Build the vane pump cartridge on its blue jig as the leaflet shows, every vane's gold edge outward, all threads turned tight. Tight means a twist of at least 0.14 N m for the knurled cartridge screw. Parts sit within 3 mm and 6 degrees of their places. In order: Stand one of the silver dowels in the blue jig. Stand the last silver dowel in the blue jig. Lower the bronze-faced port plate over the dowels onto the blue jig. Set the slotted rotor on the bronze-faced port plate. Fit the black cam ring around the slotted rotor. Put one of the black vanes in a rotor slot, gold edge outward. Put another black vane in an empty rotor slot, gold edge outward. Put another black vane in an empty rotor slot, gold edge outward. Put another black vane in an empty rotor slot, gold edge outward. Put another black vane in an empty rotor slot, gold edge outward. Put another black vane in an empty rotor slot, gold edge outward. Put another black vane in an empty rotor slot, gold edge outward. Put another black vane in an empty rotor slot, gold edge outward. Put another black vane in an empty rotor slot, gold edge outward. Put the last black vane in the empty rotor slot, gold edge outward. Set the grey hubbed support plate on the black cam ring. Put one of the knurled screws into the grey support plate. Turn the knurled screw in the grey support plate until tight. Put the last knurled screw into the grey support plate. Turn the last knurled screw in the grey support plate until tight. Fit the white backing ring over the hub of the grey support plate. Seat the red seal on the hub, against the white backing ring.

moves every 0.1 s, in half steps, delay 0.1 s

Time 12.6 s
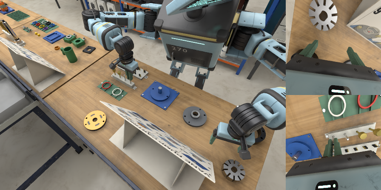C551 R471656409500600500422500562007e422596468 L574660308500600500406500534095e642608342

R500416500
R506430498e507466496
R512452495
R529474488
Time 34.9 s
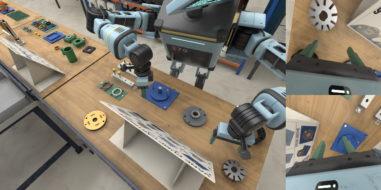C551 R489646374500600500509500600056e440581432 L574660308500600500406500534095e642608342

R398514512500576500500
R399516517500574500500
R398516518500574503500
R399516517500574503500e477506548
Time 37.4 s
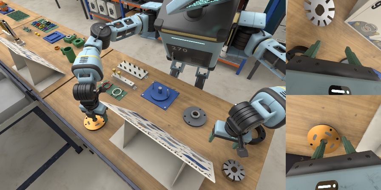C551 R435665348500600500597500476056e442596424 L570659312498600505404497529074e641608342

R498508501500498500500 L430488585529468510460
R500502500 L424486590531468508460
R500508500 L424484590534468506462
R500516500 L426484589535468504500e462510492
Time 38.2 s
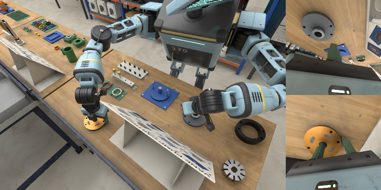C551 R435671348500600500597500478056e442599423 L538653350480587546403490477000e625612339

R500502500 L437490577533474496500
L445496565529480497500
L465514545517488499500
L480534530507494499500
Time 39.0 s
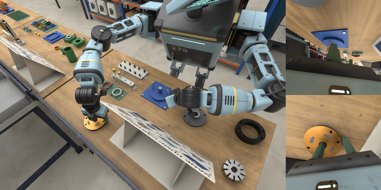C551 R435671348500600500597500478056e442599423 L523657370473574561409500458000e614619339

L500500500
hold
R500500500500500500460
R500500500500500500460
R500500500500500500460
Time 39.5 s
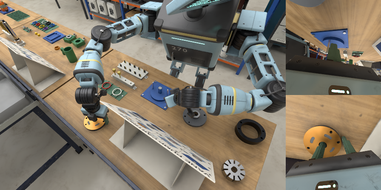C551 R435671348500600500597500477049e442599423 L522658371472575561409500458000e614620339

R502500499500500500460
R502500499500500500460
R502500499500500500460
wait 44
R502496499 L500498500
R502482499 L500484500
R503464503500496500500 L500466500
R506442523498482501500 L502446499
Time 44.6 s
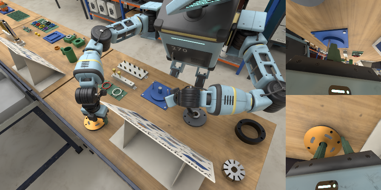C551 R435671348500600501597500478048e442599423 L522657371472574561409500458000e614619339

R517432548498464501500 L503436500
R526440575500446503500 L503456497
R535454591501428502500e459456582 L502488490
R544462596501418502500 L503520479502498499500
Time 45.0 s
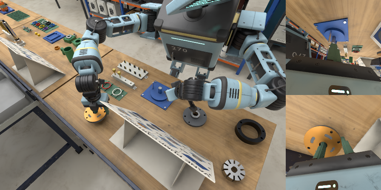C551 R438661355501600500600499497048e435591434 L522646370472575561409500458000e613614339

R553462591500414500500 L505542472
R562462586500410500500 L501550486500498500500e507518502
R568462581501408502500 L497548505
R579462572498406501500 L493536519
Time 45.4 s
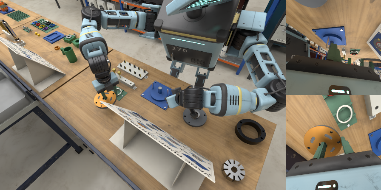C551 R450653378501600500578499563048e428586451 L523653366472574561410501457000e614617339

R587464563498404501500e498482525 L491524523
R593464552498404501500e507476505 L494512515
R600466541500404500500e512474487 L500504506
R606474526500406500500
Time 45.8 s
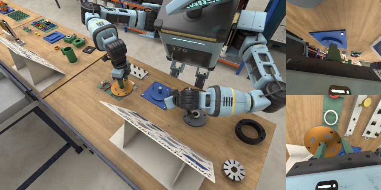C551 R468647392500600500518500598048e427583457 L521659370472574561410501457000e613620339

R611482514497408500500
R613488504499414498500
R610494497499420498500e545482423
R591504494499434498500e544488431
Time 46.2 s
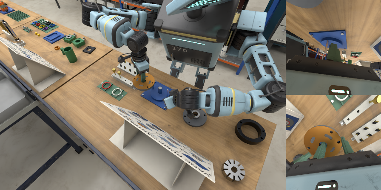C551 R491644396499600501451499587048e433580445 L521659370472574561410501457000e613620339

R570514493499452498500e533500446
R541524497500472497500e519512463 L498500501
R519524497497490497500
R506514498497498497500
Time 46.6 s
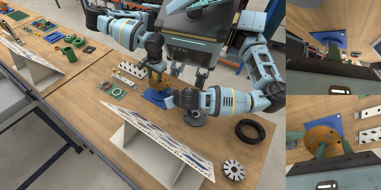C551 R506648395499600501422498563048e440579433 L521659370472574561410501457000e613620339

hold
R502494499
hold
hold
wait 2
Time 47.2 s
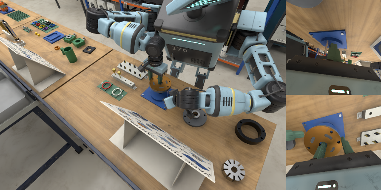C551 R506650395499600501422499562048e440581432 L521659370472574561410501457000e613620339

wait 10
R502498499497498497500 L498500504
R502502499498498494500 L498500507
R502504499 L498502510
R500504500 L496502511
R500504500 L495500509
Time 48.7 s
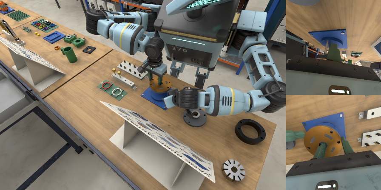C551 R507652395501600500421501562048e440582432 L521659371472574561410501457000e612620339

R500504500 L496500508
R500504500 L496502508
R501506502 L496502508
R501504502 L498502510
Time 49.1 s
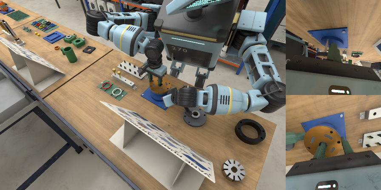C551 R506654395501600500421501562048e440583431 L520659373472574561410501457000e611621339

R501502502 L498502510
R502500499 L498500510
R502496499 L496500508
hold
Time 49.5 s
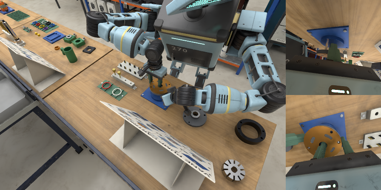C551 R507656395501600500421501562048e440585431 L519660375472574561410501457000e611621340

L498500504501500502500
hold
hold
hold
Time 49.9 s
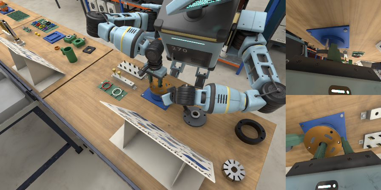C551 R506656395501600500421501562048e440584431 L519660375472574561410501457000e610621340

hold
R500500500500500500500
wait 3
R501496502500500500510
R501496502500500500506
hold
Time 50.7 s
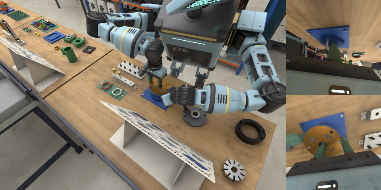C551 R506656395501600500421501562048e440585431 L519660375472574561410501457000e611621340

hold
hold
hold
hold
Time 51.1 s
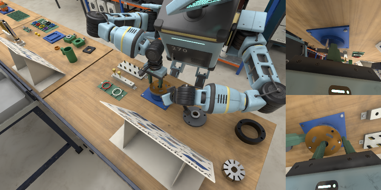C551 R507656395501600500421501562054e440584431 L519660375472574561410501457000e610621340

hold
R500500500
R500486500499500498500
R498466501
R490444503
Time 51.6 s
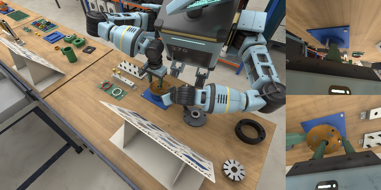C551 R507654395501600500421501561054e439584431 L519660375472574561410501457000e610621340

R478432511
R454436523e472478560 L498504501
R430448532500502500500e460488580 L498510501
R417456538e455502593 L498516501
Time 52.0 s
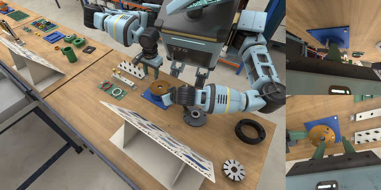C551 R499640398501600499421502562054e436579440 L519661375472574561410501457000e610621340

R416458540501502502500e461506593 L500518503
R417458541e468510589 L500520503
R417456541e474514587 L500518503
R414456541501502502500e478518586 L501516502
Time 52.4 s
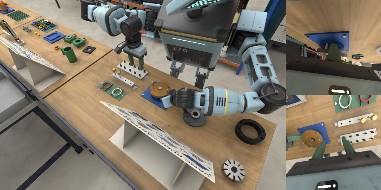C551 R481631407501600499422501563054e427580460 L519665375472574561410501457000e611623340

R416460540e485520578 L500514500
R422466537e490522569 L502508499
R430476532e492524556 L502502496
R453496521e496520535 L502500493
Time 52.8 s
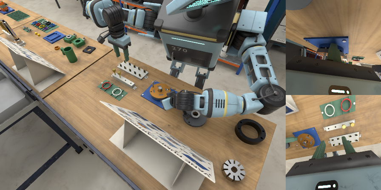C551 R464623415501600500423501563054e424585478 L519668375472574560410501457000e611625340

R478516511e499512517 L504496492
R493516504 L507492484
L514490473
R502502499 L517478465
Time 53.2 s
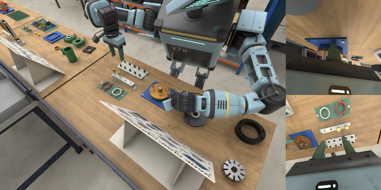C551 R459624417501600500423501563054e423588484 L520667372472574561410501457000e612625340

L519466458
R500500500 L521460454
L521460454
L518466462
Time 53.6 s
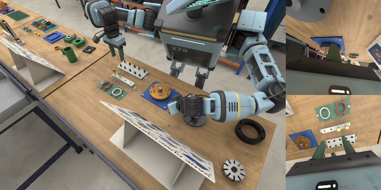C551 R459625417500600500423500563054e423588483 L524661364471574561410500457000e616622339

L514474470
L507486484
hold
hold
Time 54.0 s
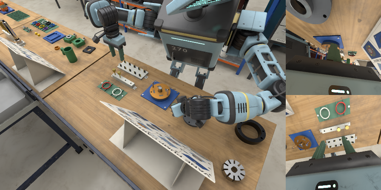C551 R459624417500600500423500563054e423588483 L527655357471574561410500457000e618619339

hold
hold
L506500495501492492540
L515498487503480482540
L528496474506460466540
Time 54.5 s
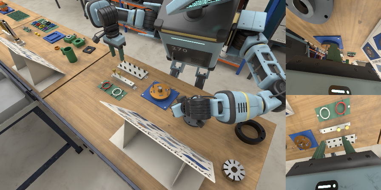C551 R459624417500600500423500563054e423588483 L528655357472575560412505453006e618618339

L539496465508444454540
L545496457507432447540e531456500
L548496454508426444540e533454501
L548496452509422445539e528458502
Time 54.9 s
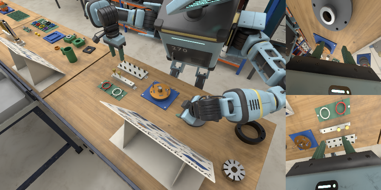C551 R459624417500600500423500563054e423588483 L537654349475581553447534422064e623612339

L545498451507420447500
L544498450506418448500
L544500450506418451500
L544500447503416453500
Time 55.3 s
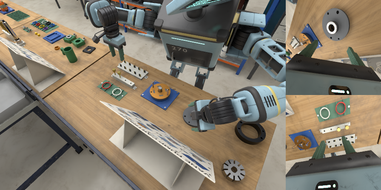C551 R459624417500600500423500563054e423588483 L545654340479587545506547412095e629604340

L542500447502416456500
Re500500500 L540500448502414459500e514468507
L540498445501412460500
L539498444498410463500
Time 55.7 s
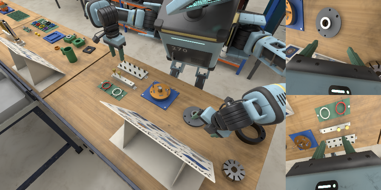C551 R459624417500600500423500563054e423588483 L556654327484593534577533445095e633598341

L537500445497410466500
L536498444496408467500
L536498444496408470500
L533498443494410474500e500476506
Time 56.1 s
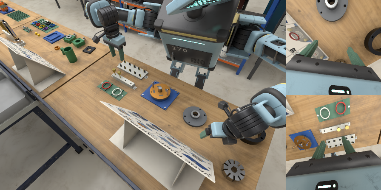C551 R459624417500600500423500563054e423588483 L564653314489597523599509508095e634593342

L535498442492408475500
L534500440490406479500
L532502439490406482500
L531502437489406483500
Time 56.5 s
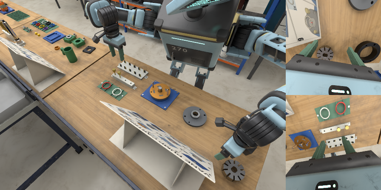C551 R459624417500600500423500563054e423588483 L571653302494599512571496570095e634589343

L528504440488408486500
L524514448488418489500e484492500
L519526458489434493500
L511532475493462498500
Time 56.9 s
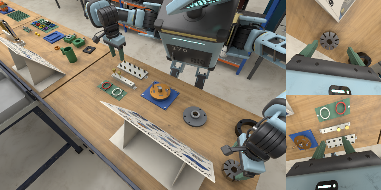C551 R459624417500600500423500563054e423588483 L577655291499600503520497598095e631588342

L505534491497486500500
L502522499
L500506500
hold
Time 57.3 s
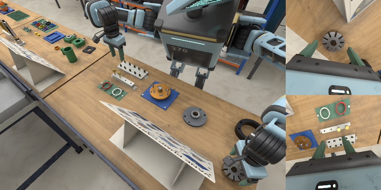C551 R459624417500600500423500563054e423588483 L578661287500600500502500600095e630590342

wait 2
L497510500
L494520500
L494528500
L497532500
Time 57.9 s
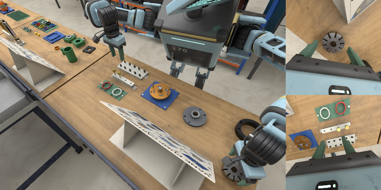C551 R459624417500600500423500563054e423588483 L578663287500600500502500600095e629591341

L500532500
L500526500
L500514500
hold
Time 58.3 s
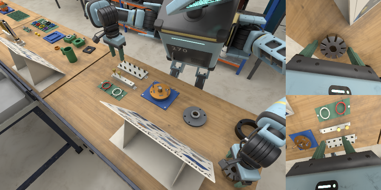C551 R459624417500600500423500563054e423588483 L578669287500600500502500600095e628594341

hold
L500500500500500500460
L500500500500500500460
L500500500500500500460
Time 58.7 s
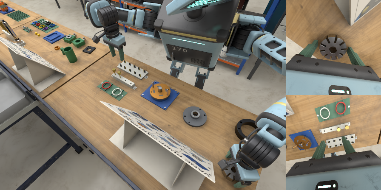C551 R459624417500600500423500563054e423588483 L578670287500600500502500600089e628594341

L500500500500500500460
L500500500500500500490
L500500500500500500490
L500500500500500500490
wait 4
L500484500
L501466504
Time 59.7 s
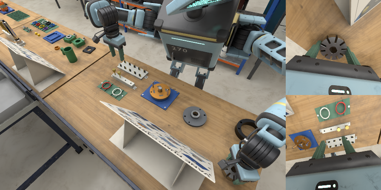C551 R459624417500600500423500563054e423588483 L578670287500600500502500600076e628594341

L498444523500504500500
L499430548500512500500
L495440578500520500500
L489460596500526500500
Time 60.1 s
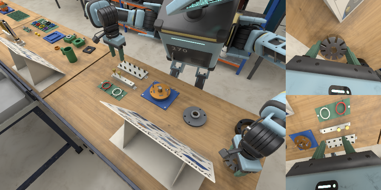C551 R459624417500600500423500563054e423588483 L577660294500600500508500600076e633589342

L475472597500530500500e532486513
L459474594500532500500
L445476590500532500500
L437476584502530499500
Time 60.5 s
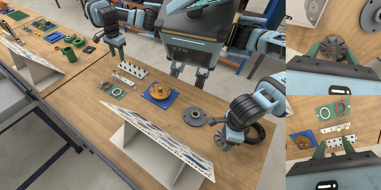C551 R459624417500600500423500563054e423588483 L571654315500600500530500595076e640585345

L429476580502532499500
L427476577500532500500
L428478576501530502500e443478498
L430478575501530502500e438476500
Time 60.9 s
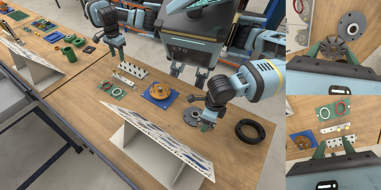C551 R459624417500600500423500563054e423588483 L558651330501600500550500587076e631581344

L430476575500532500500e433480501
L429476578500532500500e430480504
L432478581500530500500e430482507
L435476581500530500500e431482511
